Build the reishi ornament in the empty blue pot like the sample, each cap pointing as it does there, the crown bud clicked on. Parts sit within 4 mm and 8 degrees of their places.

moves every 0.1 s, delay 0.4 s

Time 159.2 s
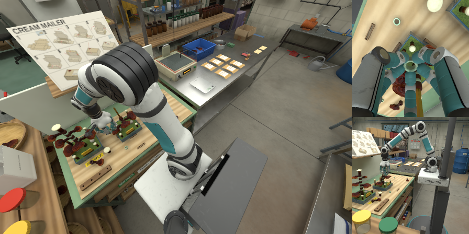C555 R401652341500600500459500591020t500482646i517494646m511514646r490515646l484495646e479537301

R502480545500499500500
R502492545500499500500
R503506533
R502516518
R502518507
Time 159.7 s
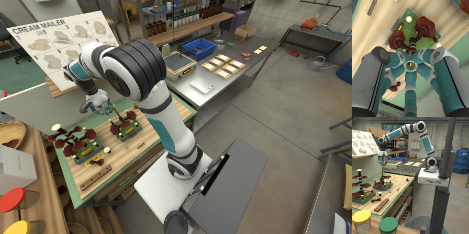C555 R402633361500600499457501590020t500482646i517494646m511514646r490515646l484495646e481538306

R502516502
R502515500
R501516499r504495497l508503495
R501518499
R502520500
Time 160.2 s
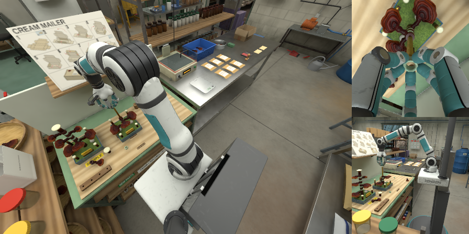C555 R402640371501600499457501590020t500482646i517494646m511514646r490515646l484495646e477541312

R502523500
R501526500
R501528500
R502528500r503495498l508501496
R502522500
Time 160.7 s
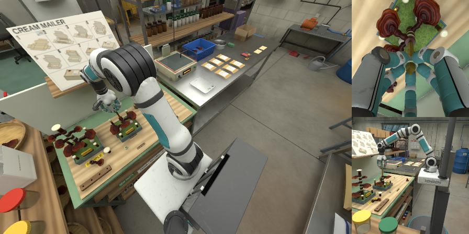C555 R402651371501600499457501590020t500482646i517494646m511514646r490515646l484495646e474543314

R502516500t500504498i494502497m496495497r502496498l506501497
R502508500t500502499i498501499m499498499r501499499l502501499
R501503500t500499500i501500500m501500500r500500499l500501500
R501500500m501501500r500501500l499500500
Rt500499500i501499500
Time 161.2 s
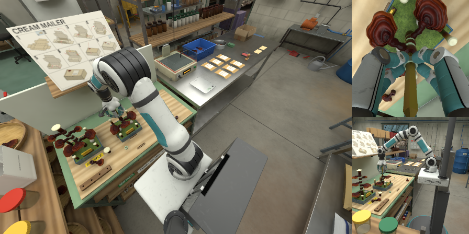C555 R402664371501600499457501590020t500482646i517494646m511514646r489515646l484495646e470547317

Rt500499500i501499500m500501500r500501500l499500500
Rt500497500i503499500m502503500r498503500l497499500
Rt500493500i506498500m504506500r496506500l493498500
Rt500490500i510497500m505508500r494508500l490496500
Rt500489500i511497500m506509500r493509500l489496500
